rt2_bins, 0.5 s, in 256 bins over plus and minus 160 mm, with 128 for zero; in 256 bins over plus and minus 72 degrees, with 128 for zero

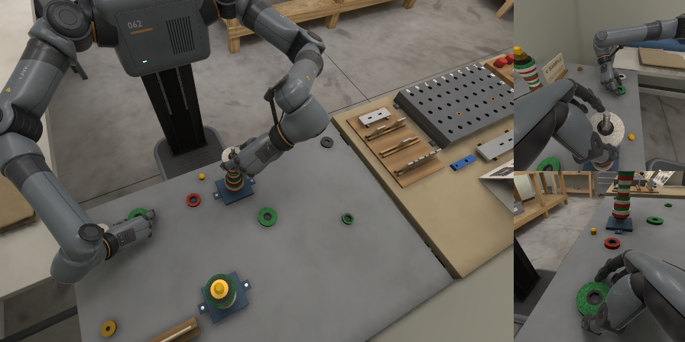R 514 -263 813, -57 1 -82, 12 99 -7, 36, tips 18 10 124, 27 81 125, 6 44 70, -13 41 62. L 546 35 996, -53 -23 -81, -48 87 7, 38, tips 18 -8 124, 26 -78 125, 6 -45 64, -14 -43 57. Camera 873 -102 1555, -42 27 -87, 45 89 6

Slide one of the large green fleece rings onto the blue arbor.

0 128 128 128 128 128 128 197 128 128 128 128 128 128 128 128 124 128 129 125 128 128 125 128 128 128 195 127 130 128 128 127 128 128 128 128 128 128 128
